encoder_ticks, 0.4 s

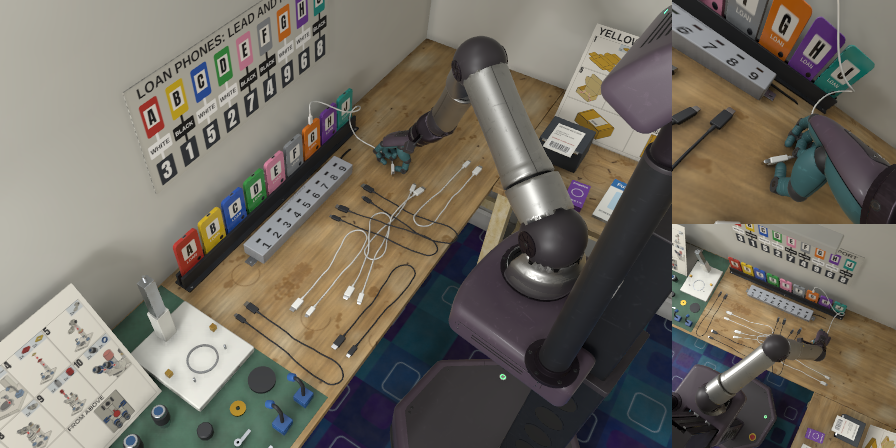R joints 25 63 -10 86 -89 -32 66, 590 -217 -2, -1 9 -100, 99 11 0, 15, tips 18 26 107, 17 68 108, 7 44 73, -10 41 64, -21 39 58. Torso joints 685. Base. Camera -126 756 1168, 45 -47 -76, -72 -69 0
2332,2767,1933,3023,1030,1683,2804,15,18,26,107,17,68,108,7,44,73,-10,41,64,-21,39,58,685,0,0,2048

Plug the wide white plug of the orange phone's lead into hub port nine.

2366,2793,1905,2943,918,1544,2974,15,18,26,107,17,67,108,7,44,73,-10,40,66,-21,40,60,685,0,0,2048
